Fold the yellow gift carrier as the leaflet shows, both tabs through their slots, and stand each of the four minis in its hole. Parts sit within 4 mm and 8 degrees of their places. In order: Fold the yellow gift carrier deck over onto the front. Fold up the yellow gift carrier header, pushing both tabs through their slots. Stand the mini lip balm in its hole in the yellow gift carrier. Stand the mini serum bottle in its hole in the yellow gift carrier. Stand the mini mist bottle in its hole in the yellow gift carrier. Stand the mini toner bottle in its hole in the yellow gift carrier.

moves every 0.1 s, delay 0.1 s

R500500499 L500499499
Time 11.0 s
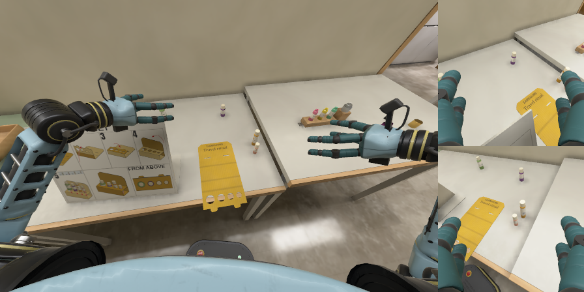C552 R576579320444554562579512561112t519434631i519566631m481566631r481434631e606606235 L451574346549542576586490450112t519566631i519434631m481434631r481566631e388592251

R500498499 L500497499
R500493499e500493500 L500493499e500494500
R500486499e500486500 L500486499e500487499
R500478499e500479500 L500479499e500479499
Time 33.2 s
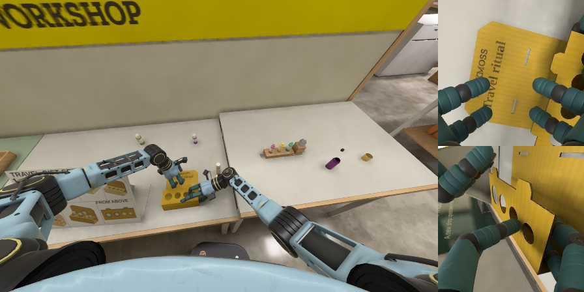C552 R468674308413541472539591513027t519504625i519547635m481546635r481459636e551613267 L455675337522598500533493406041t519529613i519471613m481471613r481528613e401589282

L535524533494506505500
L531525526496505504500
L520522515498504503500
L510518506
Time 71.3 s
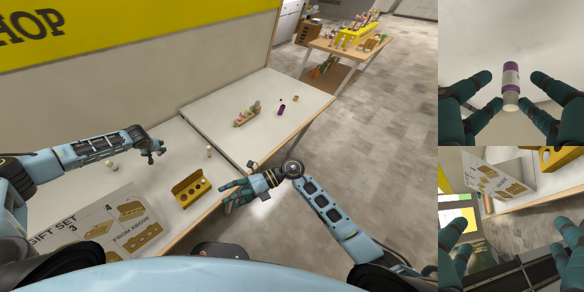C552 R513629294413541472539591513099t519442631i519558631m481558631r481442631e598612242 L422653360488591539404500471043t518530631i519470631m481484630r481516630e390572280

R521485496 L521489482502499501500
R529479496 L530485475503499501500
R535475496 L540480468504499502500
R536475497 L547477464504499502500
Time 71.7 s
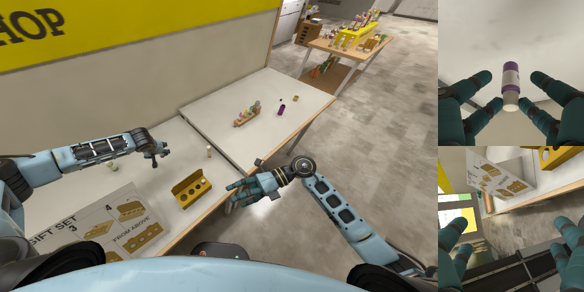C552 R521622293413541472539591513099t519442631i519558631m481558631r481442631e604608240 L432648353487590542405500470043t518530631i519470631m481484630r481516630e389572278

R530479497 L550474461505499501500
R521485498 L550472460505499501500
R511491498 L549471460505499501500
L548471460504499502500e517506519
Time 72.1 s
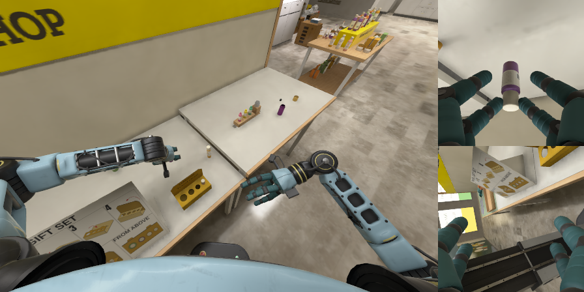C552 R529617293413541472539591513099t519442631i519558631m481558631r481442631e608604239 L448639340485587547405500469043t518530631i519470631m481484630r481516630e391573280

L547472461504498502500
L545474462504498502500
L542479462504499501500
L538485462504499501500
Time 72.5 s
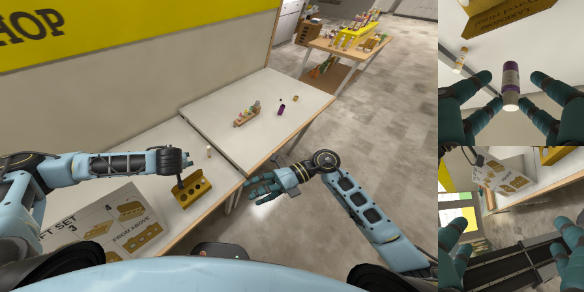C552 R530616292413541472539591513099t519442631i519558631m481558631r481442631e608604239 L464630327482584551405500467043t518530631i519470631m481484630r481516630e398576288

L534494462503499501500
L529504463503499502500
R500500499 L521517467503499502500
L513528471504499501500
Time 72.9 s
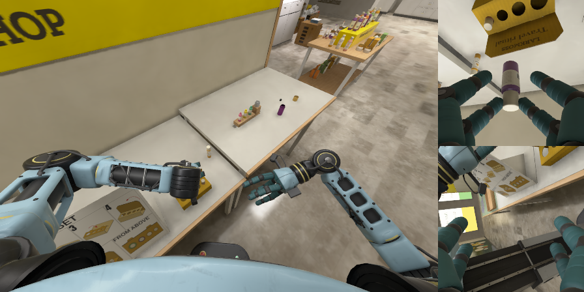C552 R530616292413541472539591513099t519442631i519558631m481558631r481442631e608604239 L474630315480582554406499466043t518530631i519470631m481484630r481516630e409584293

L504538477504499501500e511518496
L497544482
L492546488503500501500
L490545493502500501500
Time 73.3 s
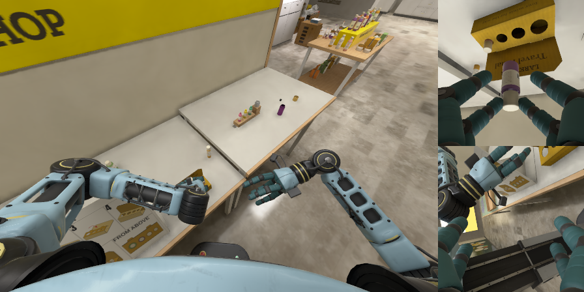C552 R530616293413541472539591513099t519442631i519558631m481558631r481442631e608604239 L475645309478579557406500465043t518530631i519470631m481484630r481516630e412590291

L490539497502500501500
L492533499
L495523500501500500500
L497515500
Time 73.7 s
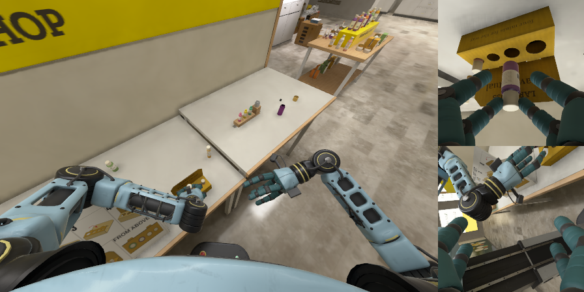C552 R530616293413541472539591513099t519442631i519558631m481558631r481442631e608604239 L472657309477578559406499465043t518530631i519470631m481484630r481516630e412593288

L499507500
hold
hold
hold
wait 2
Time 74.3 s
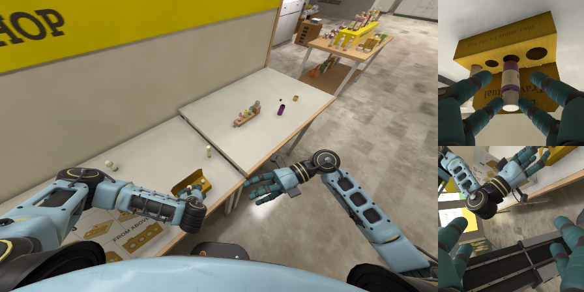C552 R530616293413541472539591513099t519442631i519558631m481558631r481442631e608604239 L472659309477578559406499465043t518530631i519470631m481484630r481516630e412594287

L498499499
hold
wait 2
L500502499
L500505499500499499500
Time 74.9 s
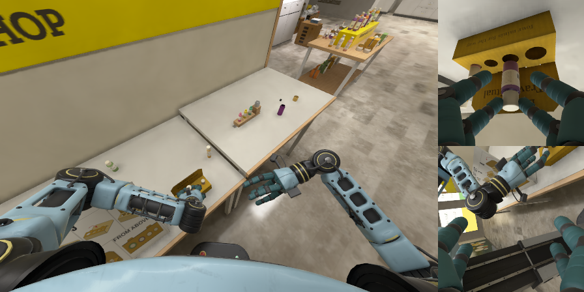C552 R530616293413541472539591513099t519442631i519558631m481558631r481442631e608604239 L471659309478578559406499465043t518530631i519470631m481484630r481516630e412594287

L501506498
L501505496
L501504495
L501504495
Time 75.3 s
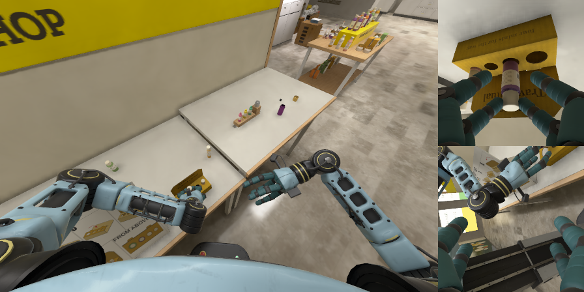C552 R530616293413541472539591513099t519442631i519558631m481558631r481442631e608604239 L472661308478578559407500464043t518530631i519470631m481484630r481516630e412595286

L500503497499500499500
L500503499496500498500e498496503
L498502503493500497500
L497503506489500496500
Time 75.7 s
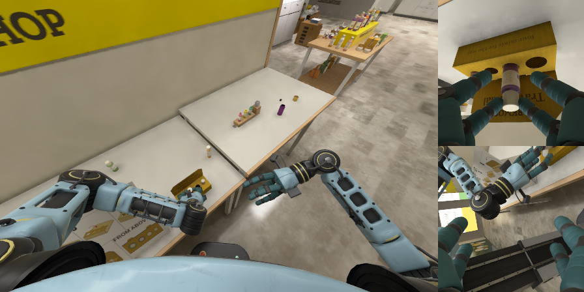C552 R530616293413541472539591513099t519442631i519558631m481558631r481442631e608604239 L472662308479580557407500464043t518530631i519470631m481484630r481516630e412594287

L496506509487500495500
L495511510486500495500
L496514508489500496500
L497516504493500497500
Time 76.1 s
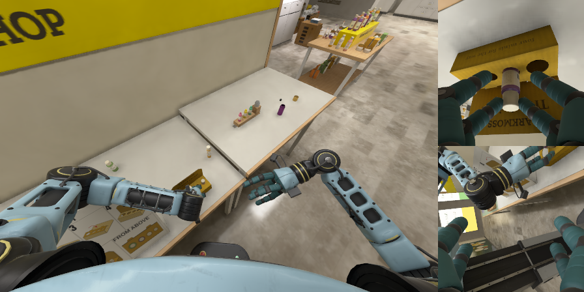C552 R530616293413541472539591513099t519442631i519558631m481558631r481442631e608604239 L471665310483588544407500464043t518530631i519470631m481484630r481516630e408591287

L499516501
L499513500
L500508499
hold
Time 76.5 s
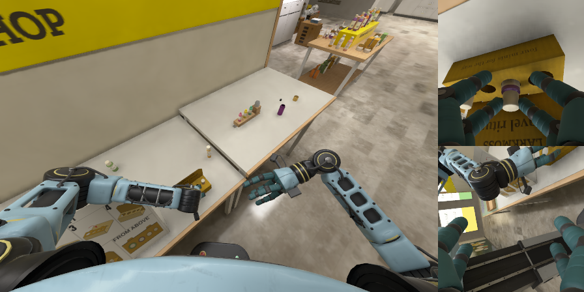C552 R530616293413541472539591513099t519442631i519558631m481558631r481442631e608604239 L470670311484590540407500464043t518530631i519470631m481484630r481516630e408592286

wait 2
Lm500507498r500493498
Lm500499500r500499500
Lt500502500i500498500m500498500r500502500
Lt500505500i500495500m500496500r500504500
